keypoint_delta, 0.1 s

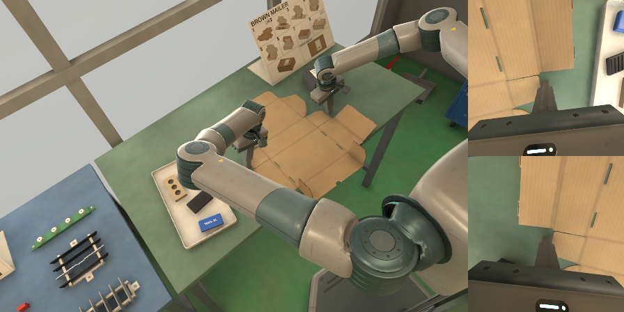R 274 1005 913, 18 98 11, -81 21 -55, 0. L -79 1006 673, -17 98 -12, -81 -20 -55, 0. Base. Camera 1869, -10 81 58, 99 13 0

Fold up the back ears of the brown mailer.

R495501496504500502497501497 L506501503497499498504501503 B500500500
